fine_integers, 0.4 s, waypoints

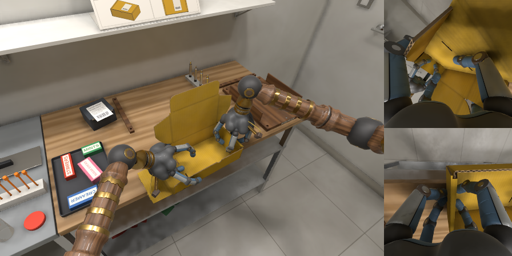R 715 -128 879, -1 12 -99, 67 73 8, 26, tips 0 -13 175, 33 3 174, 4 33 174, -11 -2 174. L 709 94 890, 3 -77 -63, -2 63 -77, 54, tips 0 31 178, 88 0 179, 0 -42 179, -93 5 179. Base. Camera 263 339 1607, 60 -36 -72, -49 -87 3
71471,-12759,87918,-11170,-28809,-1644,2628,0,-1324,17510,3262,339,17364,368,3264,17409,-1086,-244,17397,70932,9418,89004,-468,28215,-13379,5358,0,3077,17811,8803,-20,17898,-28,-4241,17877,-9264,527,17907,0,0,0

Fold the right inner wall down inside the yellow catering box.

71472,-12736,87866,-10739,-27997,-3994,328,0,90,16597,2036,-312,16851,-239,1951,16819,831,49,16080,70920,9354,88612,-558,28255,-13435,6506,0,4250,18198,8180,-49,17952,-28,-4251,17872,-8366,714,18050,1,0,0
